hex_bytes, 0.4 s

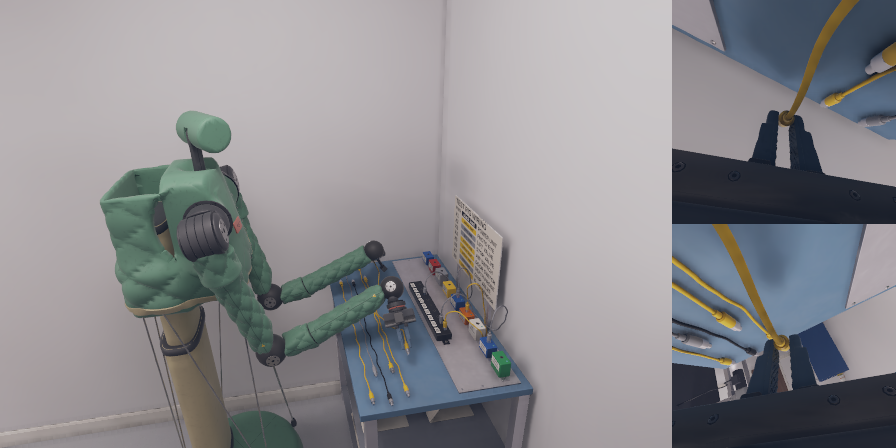R 175 1051 1204, 16 71 -68, 98 -21 0, 14. L 100 1051 1839, -1 62 78, -95 24 -20, 14. Base. Camera 1135, -3 42 91, 100 7 0

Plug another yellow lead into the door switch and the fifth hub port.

74190361372BA6CC41FED73E66060F889AA33CCFFF800800800
